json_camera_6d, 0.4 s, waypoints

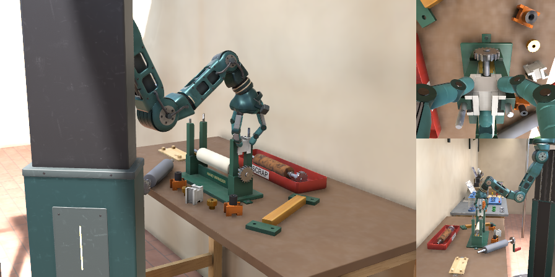R 108 4 1599, -5 95 32, -100 -4 -3, 40, tips 0 -25 153, 22 13 153, -29 17 155. Base. Camera 574, 1 -97 -24
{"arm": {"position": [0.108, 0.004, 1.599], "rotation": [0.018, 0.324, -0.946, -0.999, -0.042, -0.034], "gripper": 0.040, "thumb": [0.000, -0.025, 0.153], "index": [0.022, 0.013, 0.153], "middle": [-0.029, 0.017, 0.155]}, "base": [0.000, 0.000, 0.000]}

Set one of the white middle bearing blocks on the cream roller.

{"arm": {"position": [0.107, 0.057, 1.612], "rotation": [0.018, 0.326, -0.945, -0.999, -0.040, -0.033], "gripper": 0.025, "thumb": [0.000, -0.023, 0.152], "index": [0.020, 0.011, 0.152], "middle": [-0.018, 0.011, 0.152]}, "base": [0.000, 0.000, 0.000]}
